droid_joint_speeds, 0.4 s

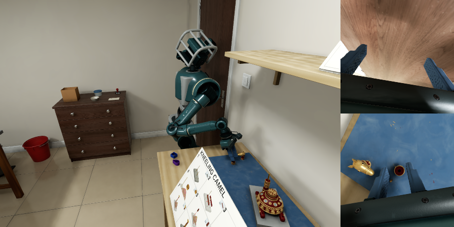R joints -48 4 64 143 -139 86 17, 121 -497 62, 29 -32 -90, -76 -65 -1, 34. L joints 142 -7 64 139 79 103 -129, 214 455 408, 82 16 -55, 17 -98 -3, 110. Torso joints 411. Base. Camera -394 -1270 733, 17 89 -41, 98 -20 -3

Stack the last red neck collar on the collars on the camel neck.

[0.03, -0.10, -0.17, -0.14, -0.16, -0.20, -0.10, 0.69, 0.00, 0.00, 0.00, 0.00, 0.00, 0.00, 0.00, 0.00, 0.000, 0.000, 0.000, 0.000]
